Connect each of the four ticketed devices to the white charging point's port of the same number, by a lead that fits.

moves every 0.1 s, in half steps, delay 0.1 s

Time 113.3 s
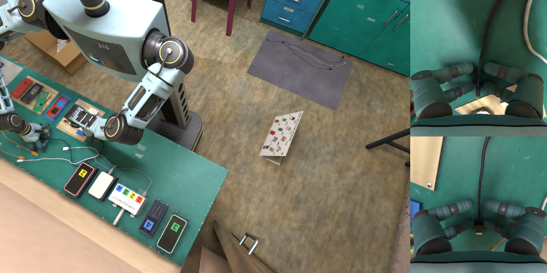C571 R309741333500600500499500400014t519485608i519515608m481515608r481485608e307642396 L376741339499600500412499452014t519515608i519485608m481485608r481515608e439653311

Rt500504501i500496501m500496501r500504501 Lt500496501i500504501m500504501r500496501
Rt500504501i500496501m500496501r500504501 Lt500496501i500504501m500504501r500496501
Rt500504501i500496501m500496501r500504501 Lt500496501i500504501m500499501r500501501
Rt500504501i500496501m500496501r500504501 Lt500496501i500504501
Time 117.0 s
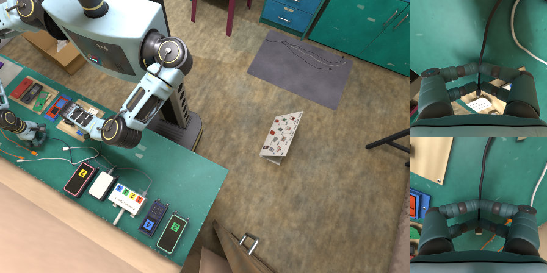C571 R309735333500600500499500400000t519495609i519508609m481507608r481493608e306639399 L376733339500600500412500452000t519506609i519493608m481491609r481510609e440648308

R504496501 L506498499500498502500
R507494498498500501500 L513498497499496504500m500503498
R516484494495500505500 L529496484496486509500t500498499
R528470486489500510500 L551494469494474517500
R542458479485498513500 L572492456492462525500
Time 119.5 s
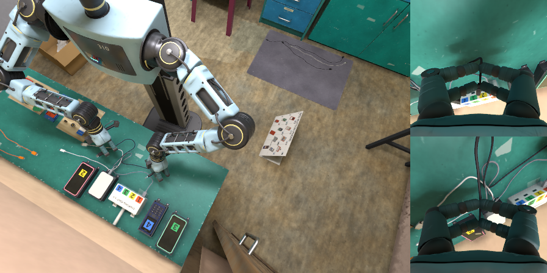C571 R400722312508592462568467434000t519495609i519508609m481507608r481493608e327655362 L452729288482594470564488424000t519506609i519493609m481491609r481510609e527638306

R591526421537464517500 L559508428532444497500
R578528416538468520500 L549518442526452496500
R567530420537472517500 L532528460517468496500
R550536438530478513500 L517532480509480498500
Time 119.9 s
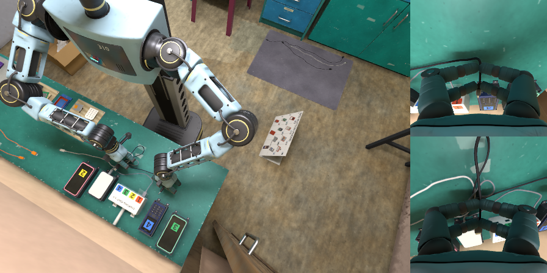C571 R416727300504598482583487446000t519495609i519507609m481507608r481493608e348655346 L462731277491598484585499447000t519506609i519493609m481491609r481510609e528636307

R532542462519486507500 L506528493
R514540483 L502518500
R503530495
R498520500500500500500
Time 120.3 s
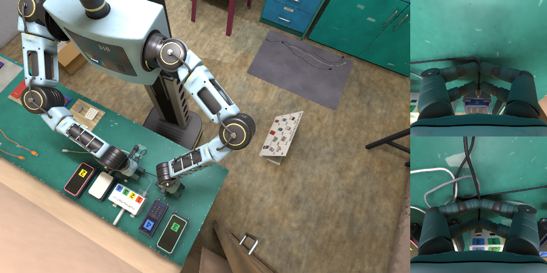C571 R423733292500600497589499453000t519495609i519507609m481507608r481493608e366656341 L465736274493599487589501455000t519507609i519493609m481491609r481510609e526637305

hold
hold
R500500502
hold
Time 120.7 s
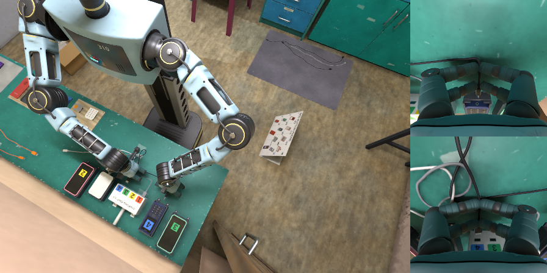C571 R423736292500600497589499454000t519495609i519507609m481507608r481493608e368657342 L465737274493599487589500455000t519507609i519493609m481491609r481510609e526638305

hold
hold
hold
R495498503 L497498503
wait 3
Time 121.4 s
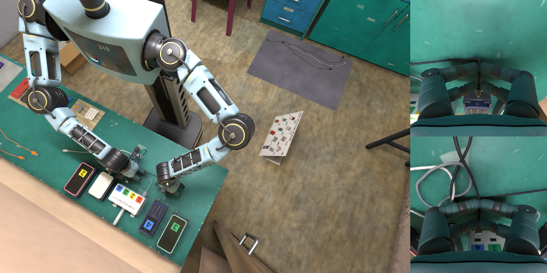C571 R422736292499600497589499453000t519495609i519507609m481507608r481493608e368657342 L464737274493599487589500455000t519507609i519493609m481491609r481510609e526638305

hold
R498494501495498497500 L497492497505498497500
R497490497492498492500 L493484494512496495500
R493488494489498487500 L490478491516494492500
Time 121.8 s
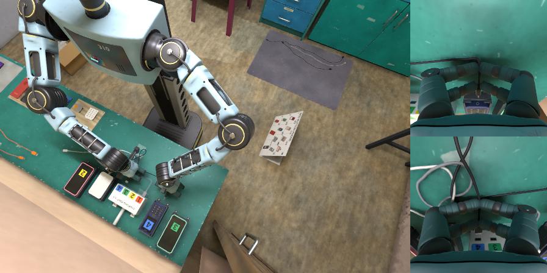C571 R422736292500600496589498454000t519495609i519507609m481507608r481493608e367657342 L464736274494599488590500455000t519507609i519493609m481491609r481510609e526638305

R493488494489498485500e462496503 L488478491519494490500
R493492494 L488486491
R494498492496500493500 L490494491
R494502492 L494500492502498499500e484498488
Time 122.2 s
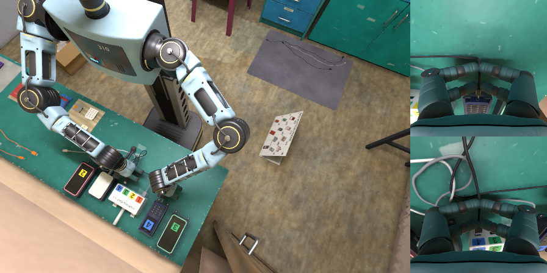C571 R421734290507599491589489455000t519495609i519507609m481507608r481493608e361656342 L463733272498600497591500458000t519507609i519493609m481491609r481510609e522637302

R494504492 L496502493
R496506493 L496504491
R496506493 L494504492
R495504495
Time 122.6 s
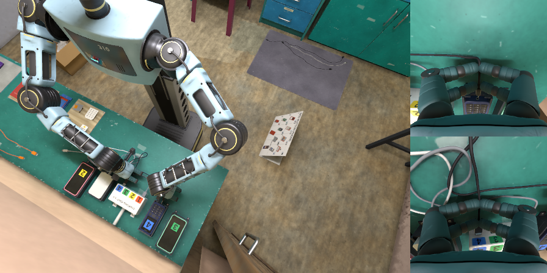C571 R421735289508599490588488455000t519495609i519507609m481507608r481493608e361656342 L462734270499600497591500459000t519507609i519493609m481491609r481510609e520637301

L497500497
R497498497t500503497i500494496m500497498r500503498 L497498497
R495496497t500504497m500496498r500504498 L495496497
Ri500493496
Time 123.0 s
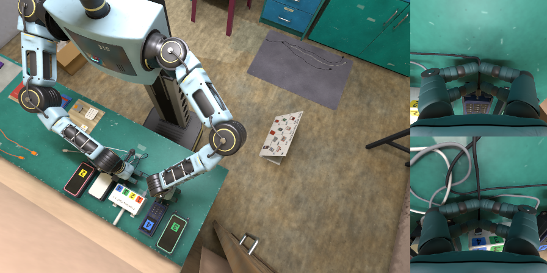C571 R420735288508599490588488455000t519495609i519507609m481506607r481494607e362657342 L461734269499600497591500459000t519507609i519493609m481491609r481510609e519638300

Ri500492495m500495497r500505497
Rt500505496
Ri500491494m500494496r500506496
Rt500506495i500491493
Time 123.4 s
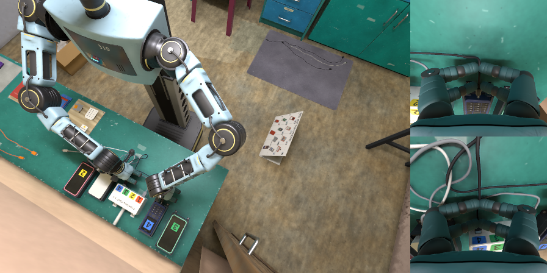C571 R420735287508599490588488455000t519495609i519507609m481506608r481494607e362656342 L461734269499600497591500459000t519507609i519493609m481491609r481510609e519638300

Ri500490493m500493495r500507495 Lt500497498r500496497
R500496502502500499500t500507495i500490492 Li500505497m500505497r500495497
R500494500507500496500i500489492m500492494r500508494 Lt500498498i500503498m500503498r500496498
R500488498514500491500t500507494i500489491
R503482497526500488500t500508494i500488491m500491493r500509493
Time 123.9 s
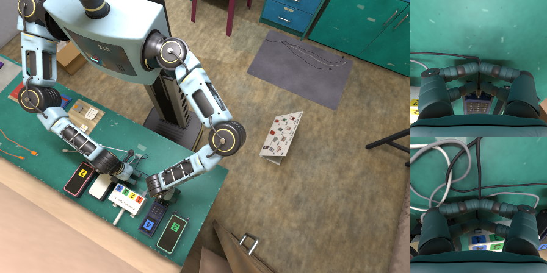C571 R420735287509599493588488455000t519495609i519507609m481505607r481495607e362656342 L461734269499600497591500459000t519507609i519493609m481491609r481510609e519638300

R503476495533500483500i500488490
R504476493538500480500i500487490
R502478492536500480500t500508493m500490492r500510492 Lm500504498r500496497
R499482494529500484500t500509493i500487489
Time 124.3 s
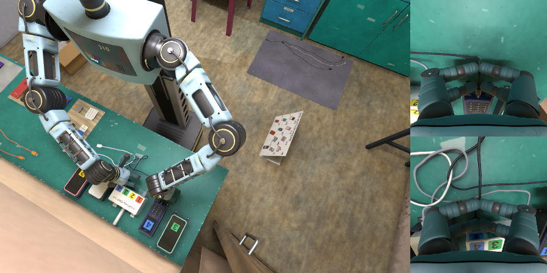C571 R421731286518598510587489452000t519496609i519507609m481505607r481495607e367655341 L461734269499600497591500459000t519507609i519493609m481491609r481510610e519638300

R500486498519500488500i500486489
R500492500i500486488m500489491r500511491 Lt500497498i500504497m500504497r500495497
Rt500509492 Li500503498m500504498r500496497
Ri500485488 Lm500503498r500496498
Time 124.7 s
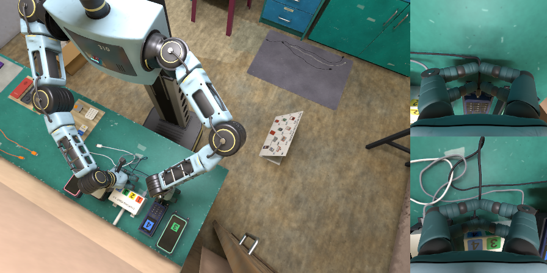C571 R421729285524595521586489451000t519496609i519507609m481505607r481495607e375654340 L461734269499600497591500459000t519507609i519493609m481491609r481510609e519638300

Rt500510492i500485487m500488490r500512490
hold
Rt500510491i500484486m500488489r500512489
R496498501496500501500m500487489r500513489
R494496501493500504500t500511491
R490494498486500507500i500483485m500487488r500513488
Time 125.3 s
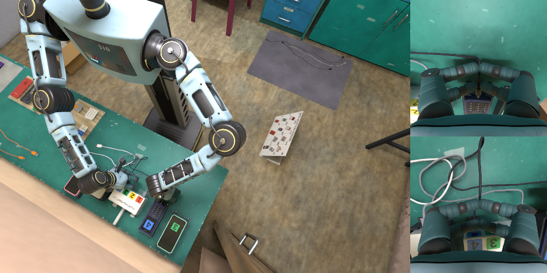C571 R421729285524595521587489451000t519496609i519507609m481505607r481495607e376653340 L461734269499600497591500459000t519507609i519493609m481491609r481510610e519638300

R488492497482500508500t500511490m500486488
R490494498484498508500i500483484m500486487r500514487
R492494498486498507500
Rt500512490
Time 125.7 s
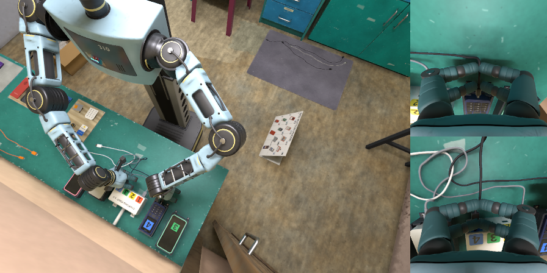C571 R420729284520597513587488452000t519496609i519506609m481505607r481495607e369654340 L461734269499600497591500459000t519507609i519493609m481491609r481510610e519638300

Rt500512489i500482483m500485486r500515486
hold
Ri500481482
R497498503m500484485r500515485
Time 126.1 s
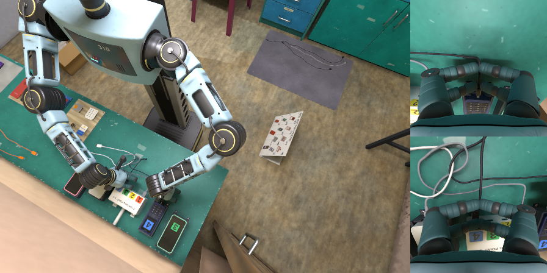C571 R419728284518598510588488453000t519496609i519506609m481505607r481495607e368654340 L461734269499600497591500459000t519507609i519493609m481491609r481510610e519638300

hold
Rt500513488
hold
R499500504498500501500
R499504506496500507500
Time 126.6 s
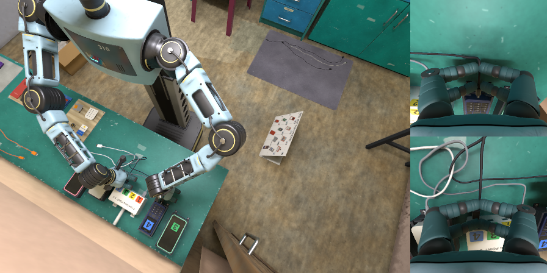C571 R419728284518598510588488453000t519496609i519506609m481505607r481495607e367654340 L461734269499600497591500459000t519507609i519493609m481491609r481510610e519638300

R500510508492500515500
R501516513488500524500e511492497
R501518515485500527500
R499516512486500523500
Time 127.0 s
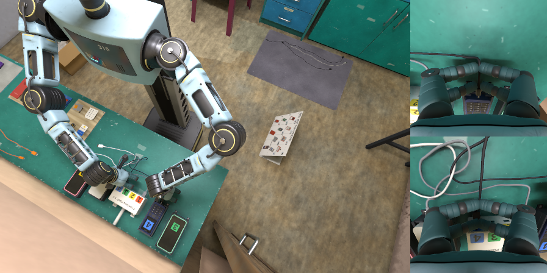C571 R419730285512599506588493454000t519496609i519506609m481505607r481495607e368654340 L461734269499600497591500459000t519507609i519493609m481491609r481510610e519638300

R500510510490500516500
R501504506496500509500
hold
R499500504500500502500
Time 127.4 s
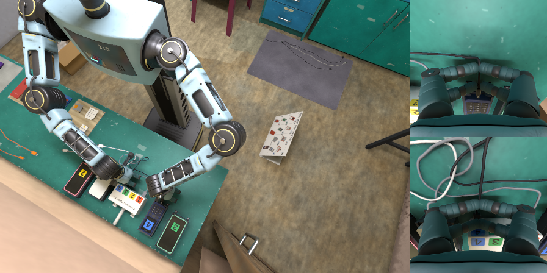C571 R419732286501600500589499454000t519496609i519506609m481505607r481495607e369653340 L461734269499600497591500459000t519507609i519493609m481491609r481510610e519637300

hold
hold
Rt500512489m500485486r500515486
Rt500507492i500487487m500490490r500510490
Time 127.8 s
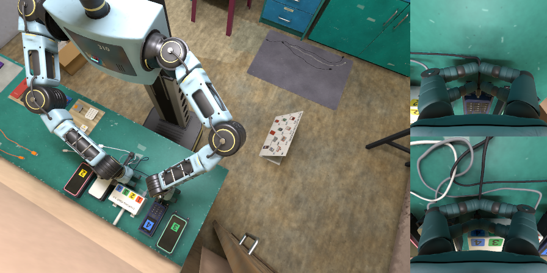C571 R419732286500600500589500454000t519496609i519506609m481505607r481495607e369653340 L461734269499600497591500459000t519507609i519493609m481491609r481510610e519637300

Rt500497498i500499496m500502498r500499498
Rt500489500i500508500m500510502r500490502
Rt500488501i500511501m500511502r500489502
hold
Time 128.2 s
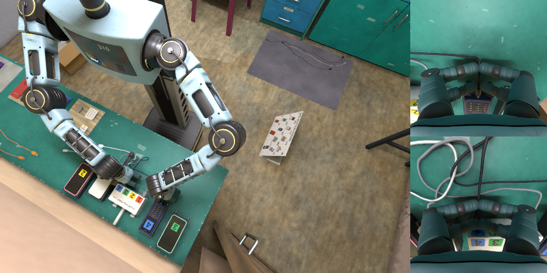C571 R419732286500600500589500454000t519492608i519507607m481508607r481493607e369653340 L461734269499600497591500459000t519507609i519493609m481491609r481510610e519637300

Rt500496501i500505501
hold
Rt500501500
R501502506
R502504509
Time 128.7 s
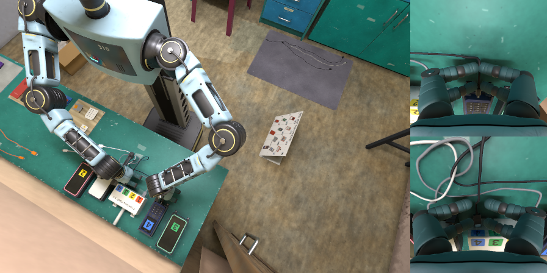C571 R419732286500600500589500454017t519483609i519516609m481516609r481484609e369653340 L461734269499600497591500459000t519507609i519493609m481491609r481510610e519637300

R502512511
R502520509
R501522506
R501518504
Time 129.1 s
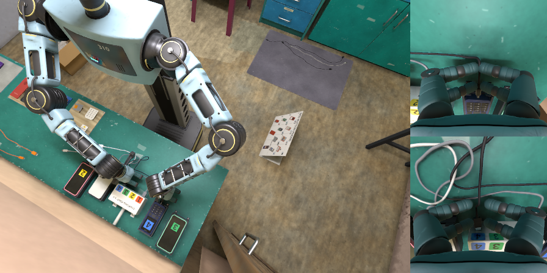C571 R419734287500600500589500454016t519484609i519516609m481516609r481484609e370654340 L461734269499600497591500459000t519507609i519493609m481491609r481510610e519637300

hold
hold
hold
hold
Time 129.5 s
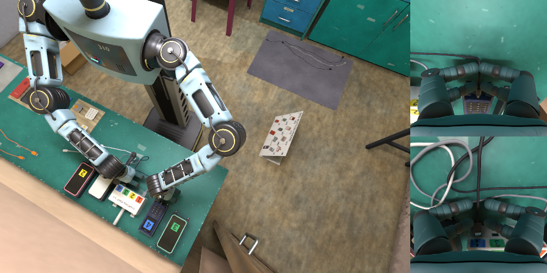C571 R420736287500600500589500454016t519484609i519516609m481516609r481484609e371655341 L461734269499600497591500459000t519507609i519493609m481491609r481510610e519637300

R499502504
R499504506
R498504508
R496504507
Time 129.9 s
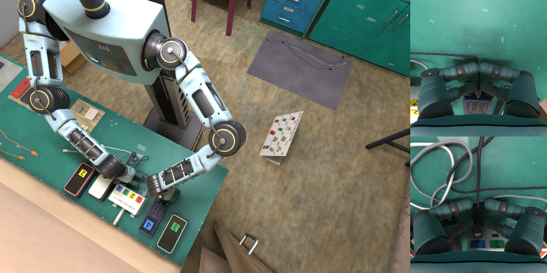C571 R420737287500600500589500454016t519484609i519516609m481516609r481484609e371655341 L461734269499600497591500459000t519507609i519493609m481491609r481510610e519637300

hold
R497502503
hold
hold
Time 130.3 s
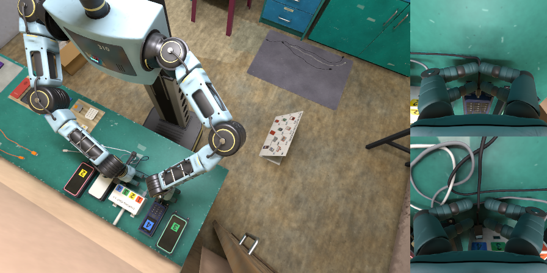C571 R419738288500600500589500454016t519484609i519516609m481516609r481484609e370656341 L461734269499600497591500459000t519507609i519493609m481491609r481510610e519637300

hold
Rt500505500i500495500m500495500r500505500
hold
Rt500505500i500495500m500495500r500505500
Rt500505500i500495500m500495500r500505500
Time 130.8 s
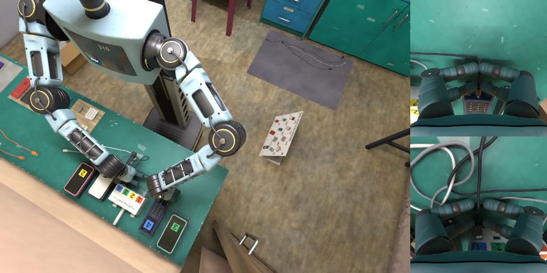C571 R419738288500600500589500454010t519487609i519513609m481513609r481487609e370656341 L461734269499600497591500459000t519507609i519493609m481491609r481510610e519637300

Rt500505500i500495500m500500499r500499500
Rt500505500i500495500m500501500r500499500
Rt500505500i500495500
Rt500505500i500495500
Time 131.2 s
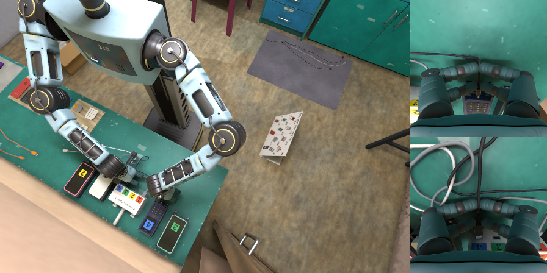C571 R419738288500600500589500454000t519493609i519508609m481512609r481487610e370656341 L461734269499600497591500459000t519507609i519493609m481491609r481510610e519637300

Rt500506499i500494499
Rt500505496i500493494m500493496r500507496
Rt500508492i500488489m500488492r500512492
Ri500487489
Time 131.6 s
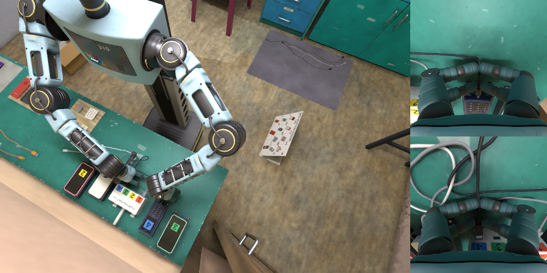C571 R419738288500600500589500454000t519494612i519508612m481512609r481488609e370656341 L461734269499600497591500459000t519507609i519493609m481491609r481510610e519637300

Rt500508493i500487490m500490494r500510493
Rt500506496i500491494m500497499r500504498
R498496500t500504497i500494496m500501501r500501500
Ri500494497
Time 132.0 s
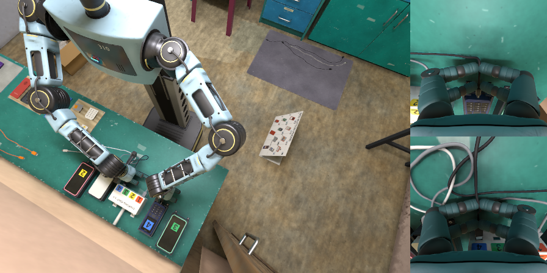C571 R419738288500600500589500454000t519495610i519507609m481506606r481493606e370656341 L461734269499600497591500459000t519507609i519493609m481491609r481510610e519637300

R498492500
R498488500t500504497
R498486500
R498486500r500500499
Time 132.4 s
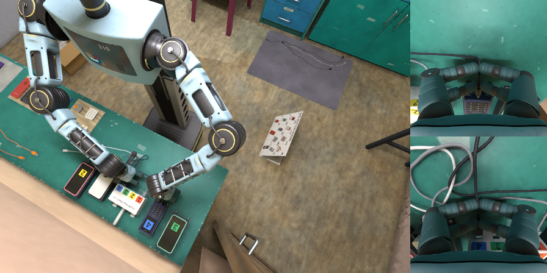C571 R420737288500600500589500454000t519495610i519507610m481507606r481493607e370655341 L461734269499600497591500459000t519507609i519493609m481491609r481510610e519638300

hold
hold
Ri500493496m500499500r500502499
Rt500505496i500492495
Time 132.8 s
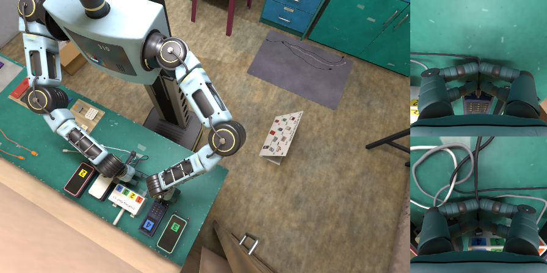C571 R419735288500600500589500454000t519495610i519507610m481507607r481493607e370655341 L461734269499600497591500459000t519507609i519493609m481491609r481510610e519637300

Rm500498499r500503499
Rt500506496i500491494m500497498r500503498
hold
R500496502t500505497i500493496m500499500r500501500
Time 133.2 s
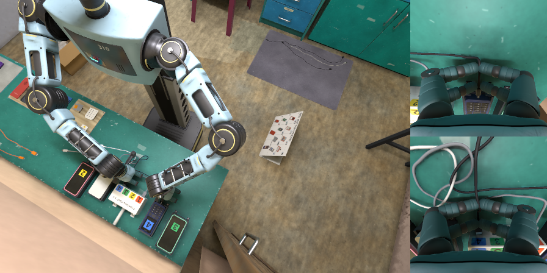C571 R419735288500600500589500454000t519495610i519507610m481506607r481493607e370655340 L461734269499600497591500459000t519507609i519493609m481491609r481510610e519637300

Rt500504497
R498494500t500505497
R497494497i500492495m500498499r500502499
R497496497t500506496i500491494m500498498r500503498
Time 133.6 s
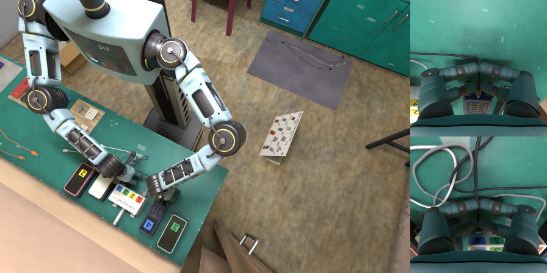C571 R420735288500600500589500454000t519495610i519507610m481507607r481493607e370655340 L461734269499600497591500459000t519507609i519493609m481491609r481510610e519637300

R495498495m500497497r500503497
Rt500507495i500490493m500496497r500504497
hold
R495498497t500504497i500493496m500500499r500501500
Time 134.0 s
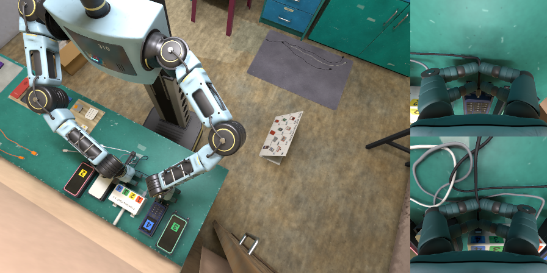C571 R420735287500600500589500454000t519495610i519507610m481506607r481493607e370655340 L461734269499600497591500459000t519507609i519493609m481491609r481510610e519638300

Rt500505497
Rt500505496i500492495m500499499r500502499
Rt500506496i500491494m500498499r500502498
Rm500497499r500503498 L500500500t500496498i500505497m500506497r500494496
Rt500507495i500490493m500496498r500503497 L498502500t500494496i500508494m500509494r500491493
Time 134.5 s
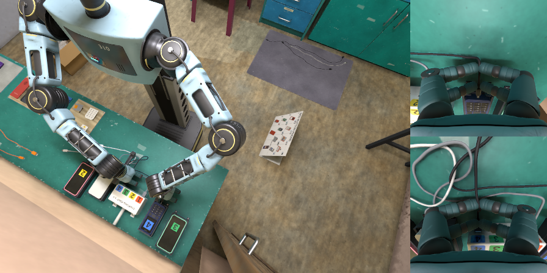C571 R420735287500600500589500454000t519495610i519507610m481507607r481493607e370654340 L461734269499600497591500459000t519506609i519493609m481491609r481510610e519638300

R495500497m500496497r500504497 L497504497t500494495i500509493m500510493r500490492
R493500494i500489492r500505496 L494504492t500494495i500510493
R492500492t500508494i500488492m500495496 L491502487t500493494i500511491m500511491r500488491
R489500485i500488491r500506496 L488502483t500492493i500513490m500513490r500487490
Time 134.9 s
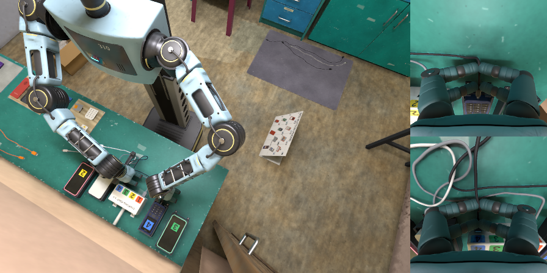C571 R419735287500600500589500454000t519495610i519507610m481506606r481494607e370654340 L461735269499600497591500459000t519506609i519493608m481492608r481509609e518638300

R486500480i500487491m500494496 L487500478t500490492i500515488m500514488r500485488
R485500478t500509493i500487490r500507495 L486500474t500489491i500516486m500516487r500484486
R485500478i500486489m500494495r500507494 L484498473t500489490i500517484m500517485r500482484
R483502475m500493495r500508494 L484500473t500488489i500518483m500517484r500482483
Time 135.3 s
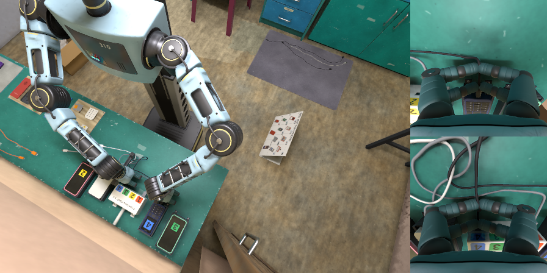C571 R419734286500600500589500454000t519495610i519507610m481505606r481494607e371654340 L460735267499600497591500459000t519505608i519494608m481493608r481509609e516639299

R482504473t500510492m500493494r500508493 L484500471
Ri500485488m500492494r500509493
Rm500492493r500510492 L484498473
Ri500484487
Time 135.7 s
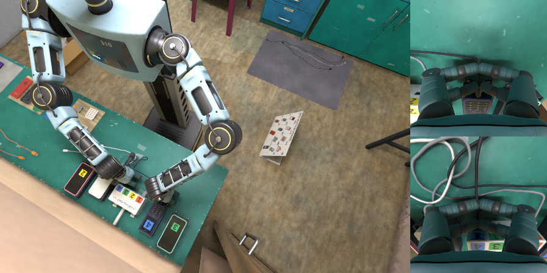C571 R419734286500600499589500454000t519495609i519507609m481505606r481493607e373654340 L460735267499600497591500459000t519505608i519494608m481493608r481509608e515639298

Rt500511491i500484486m500491492r500511491
Ri500483486
Rm500490491r500512490
Rt500512490i500483485
R481504475m500489490r500513489 L484500473
R484504480i500482484 L487500478
R489504487t500512489i500482483m500489489r500514488 L491500486
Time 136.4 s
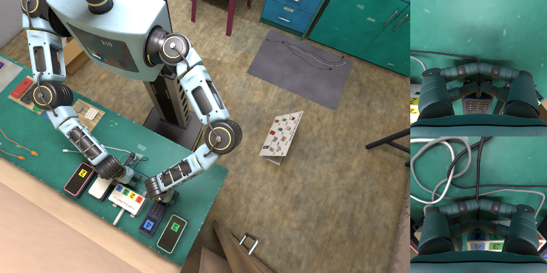C571 R419734286500600499588500453000t519496609i519506609m481504606r481493607e373654340 L460735267498600496591500459000t519505608i519494608m481493608r481509609e515639298

R493504496t500513489i500481483m500488489 L495498495
R499504506t500513488i500481482m500488488r500515487 L499498504
R500504508i500481481r500515487 L501498506
hold
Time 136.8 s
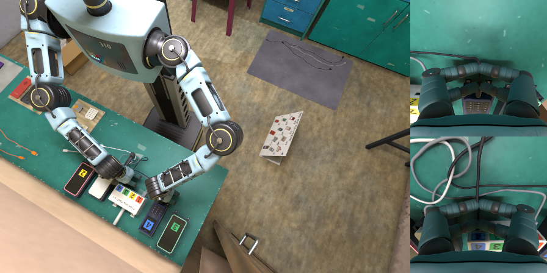C571 R419734286500600499588500453000t519496609i519506609m481504606r481494606e371655340 L460735267498600496591500459000t519505608i519494608m481494607r481509608e517639298

R499502504 L498498501
R498500501 L499496498
L497496497r500482483
Rt500512489i500482483m500489490r500513489
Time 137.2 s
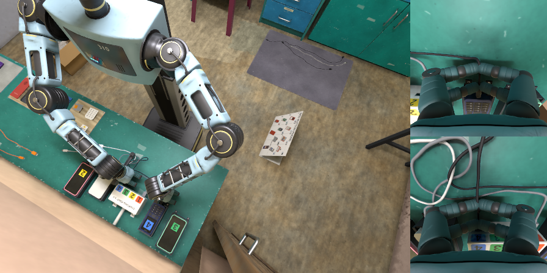C571 R419735286500600499589500453000t519496609i519506609m481504606r481494606e370655340 L460735267498600497591500459000t519505608i519494608m481494607r481508608e517639299

Rt500513489i500481483m500488489r500513488
Rt500513488i500481481m500488488r500514487
hold
hold
Rt500511490i500483484m500490490r500512489 Lt500491491i500515486m500514487r500484485
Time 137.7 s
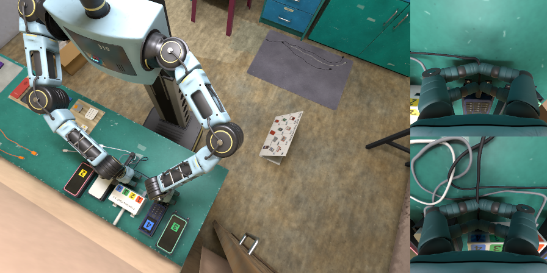C571 R419735286500600500589500454000t519496609i519506609m481504605r481494606e370655340 L460735267499600497591500459000t519505608i519494608m481494607r481508608e517639299

Rt500500496i500495493m500500498r500502497 Lt500501497i500503494m500503495r500495493
Rt500487500i500510499m500513503r500489502 L498498501t500511500i500489500m500490500r500508499
Rt500483500i500516500m500517503r500484503 Lt500515502i500483502m500485502r500513501
Rt500484501i500517502m500515503r500485503 Lt500516502i500482503m500484503r500514502
Rt500491501i500511502r500490502 Lt500510501i500489502m500489502
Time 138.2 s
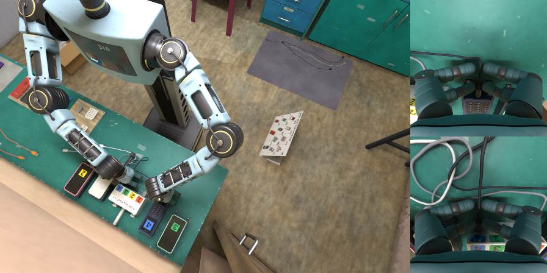C571 R419735286500600500589500454016t519483609i519515608m481515608r481485608e370655340 L460735267499600497591500459016t519516609i519485608m481484608r481516608e517639299

Lt500504500i500496500m500496500r500504500
Lm500499500r500501500
R497496503t500501500 L500496502t500499500
R497492503 L500492502
R497484503 L497482503
